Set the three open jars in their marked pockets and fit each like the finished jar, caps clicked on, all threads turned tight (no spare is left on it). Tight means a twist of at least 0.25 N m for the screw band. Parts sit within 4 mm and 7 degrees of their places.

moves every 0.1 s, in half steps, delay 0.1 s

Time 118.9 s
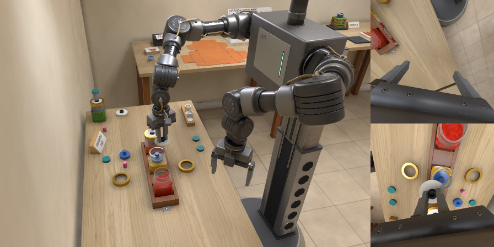C534 R476701509501600500420500440020e496604561 L541686442500600500588500453110e576587403

hold
hold
hold
hold
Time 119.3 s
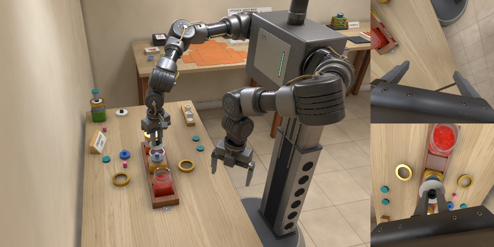C534 R474701507500600500422500437020e497605558 L541686443500600500588500453110e576587403

R498524498
R498546496
R500554498
R498538500
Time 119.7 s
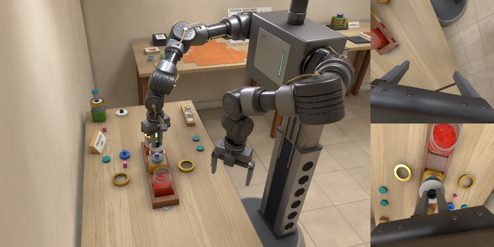C534 R474706506500600500422500437020e498610557 L541686442500600500588500453110e576587403

R498520502
hold
hold
hold
